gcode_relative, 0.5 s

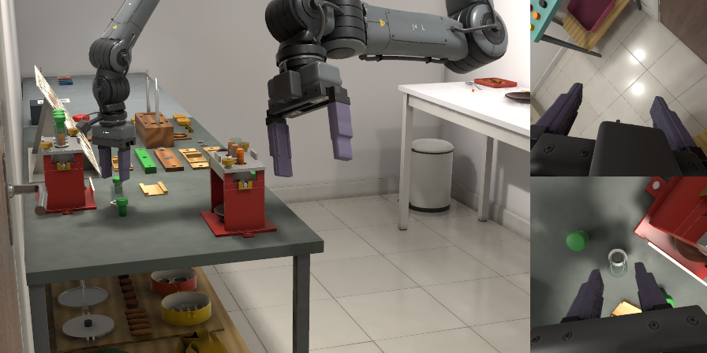R 442 -426 84, 0 0 -100, 48 -88 0, 43. L 527 493 329, 18 44 -88, 29 -88 -38, 94. Base. Camera 1136 1326 593, -52 -81 -27, -84 54 0

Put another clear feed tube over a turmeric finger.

T1 G91 G1 X-1.3 Y1.6 Z-37.7
